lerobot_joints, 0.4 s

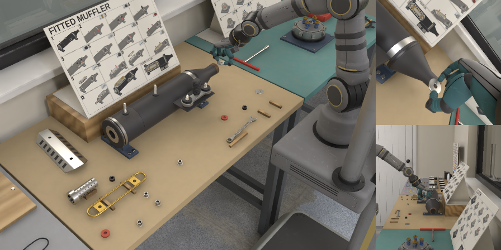R joints 23 10 26 118 -18 17 17, 511 19 950, 0 0 -100, 100 -1 0, 14, tips 14 20 91, 14 57 92, 5 37 54. Torso joints 524. Base. Camera -304 1087 1828, 51 -56 -66, -74 -67 0
{"j1.pos": 23.0, "j2.pos": 10.3, "j3.pos": 25.6, "j4.pos": 117.6, "j5.pos": -17.7, "j6.pos": 16.6, "j7.pos": 16.6, "grip.pos": 18, "thumb_x.pos": 13.9, "thumb_y.pos": 20.4, "thumb_z.pos": 90.7, "index_x.pos": 14.1, "index_y.pos": 57.0, "index_z.pos": 92.1, "middle_x.pos": 5.3, "middle_y.pos": 37.3, "middle_z.pos": 53.6, "t1.pos": 523.7, "forward.pos": 0.0, "left.pos": 0.0, "turn_left.pos": 0.0}

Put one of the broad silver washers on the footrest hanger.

{"j1.pos": 2.5, "j2.pos": 7.6, "j3.pos": 21.1, "j4.pos": 119.5, "j5.pos": -37.8, "j6.pos": 21.8, "j7.pos": 49.5, "grip.pos": 0, "thumb_x.pos": 13.8, "thumb_y.pos": 25.4, "thumb_z.pos": 88.7, "index_x.pos": 15.2, "index_y.pos": 49.5, "index_z.pos": 89.1, "middle_x.pos": 5.3, "middle_y.pos": 38.3, "middle_z.pos": 52.5, "t1.pos": 523.7, "forward.pos": 0.0, "left.pos": -0.3, "turn_left.pos": 0.0}
